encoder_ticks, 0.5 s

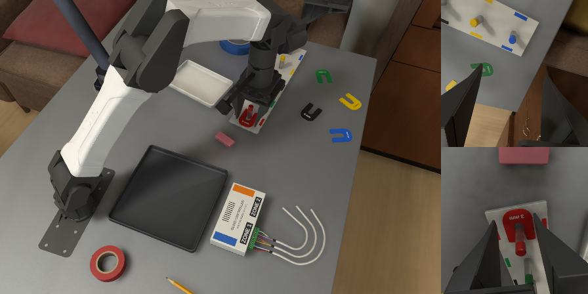R joints 52 43 67 70 91 -26, 333 10 26, 1 -1 -100, -98 21 -1, 46. L joints -1 24 73 82 88 0, 398 297 132, 2 -4 -100, -1 100 -4, 75. Camera 411 -508 675, -15 54 -83, 96 29 2
2636,2541,2806,2846,3081,1749,46,2042,2323,2873,2985,3048,2052,75

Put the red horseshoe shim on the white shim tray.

2638,2548,2810,2835,3081,1750,46,2042,2323,2873,2985,3048,2052,75
